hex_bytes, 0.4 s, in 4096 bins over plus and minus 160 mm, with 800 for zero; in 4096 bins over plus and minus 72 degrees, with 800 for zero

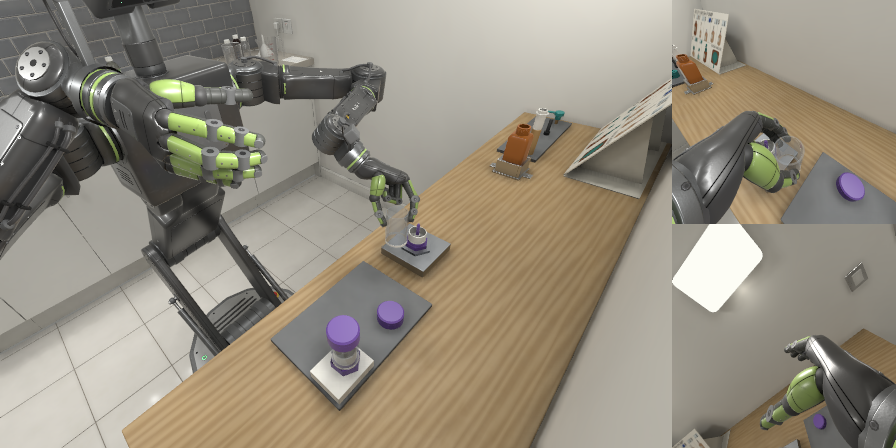R -106 137 351, 94 22 28, 26 11 -96, 96, tips 15 -12 123, 21 106 124, 4 106 125, -13 107 122, -28 104 102. L 100 447 544, 13 79 -60, -97 -1 -23, 41, tips 15 -17 124, 24 -73 126, 6 -73 125, -10 -41 58, -21 -40 53. Base. Camera 1452, -4 64 77, 100 7 0

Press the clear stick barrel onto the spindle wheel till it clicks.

80080080080080080000080080080080080080080080080080080080080080080072150970D88F808750BA18008008008008008008008008007FD7F17F47F57E57E4800800800
